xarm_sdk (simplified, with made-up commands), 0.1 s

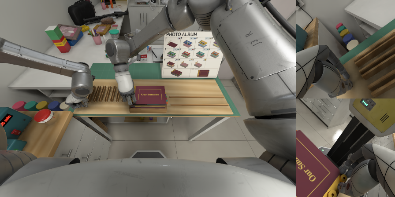R 421 87 114, 0 0 -100, -97 -23 0, 20, tips 16 33 134, 26 68 135, 7 69 135, -11 43 71. L 431 386 24, 0 0 -100, 0 -100 0, 0, tips 17 -41 133, 18 -62 134, 7 -47 79, -11 -44 69. Base. Head 0 55. Camera 126 1 538, 57 0 -82, 0 -100 0
right.set_servo_cartesian([421.1, 86.7, 114.3, -179.9, 0.0, -76.7])
right.set_gripper_position(164)
right.move_thumb(15.6, 32.5, 134.0)
right.move_index(26.0, 68.4, 135.0)
right.move_middle(7.0, 69.1, 135.4)
right.move_ring(-11.2, 43.2, 70.9)
left.set_servo_cartesian([431.2, 385.7, 23.8, 179.9, -0.2, 0.0])
left.set_gripper_position(0)
left.move_thumb(17.0, -40.8, 133.1)
left.move_index(17.6, -61.8, 134.0)
left.move_middle(6.7, -47.1, 79.1)
left.move_ring(-10.7, -43.7, 69.5)
base.move(0.0, 0.0, 0.0)
head.move(0.0, 54.9)

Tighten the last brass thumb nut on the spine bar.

right.set_servo_cartesian([421.2, 86.7, 113.6, -180.0, -0.1, -77.7])
right.set_gripper_position(100)
right.move_thumb(16.6, 36.5, 134.0)
right.move_index(26.0, 64.4, 135.0)
right.move_middle(7.0, 64.0, 135.4)
right.move_ring(-11.2, 43.7, 70.3)
left.set_servo_cartesian([431.0, 386.3, 18.8, 179.9, 0.0, -0.1])
left.set_gripper_position(26)
left.move_thumb(16.7, -36.6, 134.1)
left.move_index(17.0, -65.6, 135.2)
left.move_ring(-10.7, -43.7, 69.2)
base.move(0.0, 0.1, 0.0)
